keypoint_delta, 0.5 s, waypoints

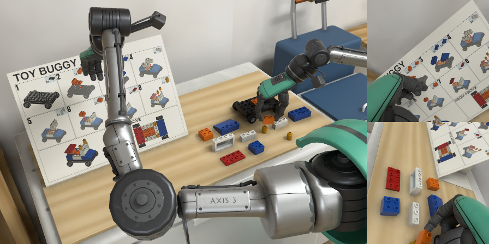R 226 684 903, -1 100 0, -100 -1 -1, 14, tips 15 27 124, 15 68 125, 6 43 65, -10 41 58, -21 41 53. L -173 475 757, 0 100 0, 47 0 -88, 96, tips 15 12 123, 21 -106 124, 4 -106 125, -13 -107 122, -28 -104 102. Base. Camera 759, -2 61 79, 100 3 0

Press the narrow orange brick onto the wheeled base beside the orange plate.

R476487566484501488521501514t501518495i502483495m500501498r500502498l500501499 L500500500 B500500500
